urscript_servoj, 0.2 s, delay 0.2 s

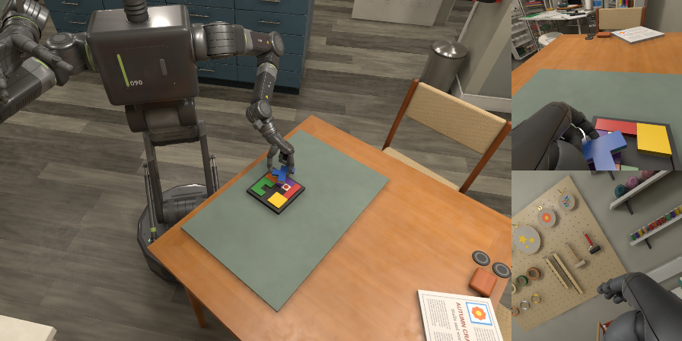R joints 87 35 -32 130 36 -106 120, 441 -134 1396, 72 64 -27, 70 -69 18, 96, tips 15 -12 123, 21 106 124, 4 106 125, -13 107 122, -28 104 102. L joints -57 38 12 136 -15 -53 118, 230 390 808, 47 -21 -86, -40 -92 0, 30, tips 15 -16 124, 15 -77 125, 6 -45 63, -10 -43 56, -22 -42 51. Torso joints 326. Base. Camera 1045 156 1751, -66 12 -74, 18 98 0
servoj([1.5225, 0.6022, -0.5548, 2.2775, 0.6306, -1.8415, 2.0958]) # right
rq_move(0) # right
set_thumb([0.015, -0.012, 0.123]) # right
set_index([0.021, 0.106, 0.124]) # right
set_middle([0.004, 0.106, 0.125]) # right
set_ring([-0.013, 0.107, 0.122]) # right
set_little([-0.028, 0.104, 0.102]) # right
servoj([-0.9951, 0.6666, 0.2031, 2.3708, -0.2694, -0.9319, 2.0569]) # left
rq_move(176) # left
set_thumb([0.015, -0.016, 0.124]) # left
set_index([0.015, -0.077, 0.125]) # left
set_middle([0.006, -0.045, 0.063]) # left
set_ring([-0.010, -0.043, 0.056]) # left
set_little([-0.022, -0.042, 0.051]) # left
set_torso([0.326])
set_base([0.000, 0.000, 0.0000])

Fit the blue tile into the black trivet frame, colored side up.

servoj([-0.9762, 0.8755, 0.1653, 2.3116, -0.1833, -0.7423, 1.9846]) # left
rq_move(217) # left
set_thumb([0.016, -0.029, 0.122]) # left
set_index([0.016, -0.064, 0.123]) # left
set_ring([-0.010, -0.044, 0.056]) # left
set_base([0.000, 0.000, -0.0001])
